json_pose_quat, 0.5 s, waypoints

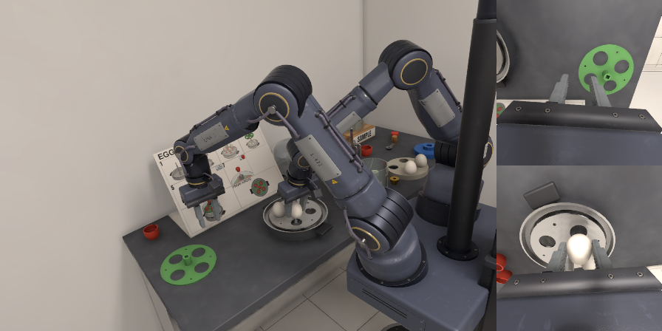R 364 163 86, 27 -5 -96, 17 98 0, 42. L 462 400 142, 0 0 -100, 15 99 0, 36. Camera -281 753 688, 74 -51 -44, -62 -77 -15
{"right": {"position": [0.364, 0.163, 0.086], "rotation": [0.137, 0.086, 0.987, -0.012], "gripper": 0.042}, "left": {"position": [0.462, 0.400, 0.142], "rotation": [0.000, 0.078, 0.997, -0.002], "gripper": 0.036}}

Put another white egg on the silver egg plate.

{"right": {"position": [0.365, 0.162, 0.069], "gripper": 0.038}, "left": {"rotation": [0.000, 0.078, 0.997, -0.001]}}
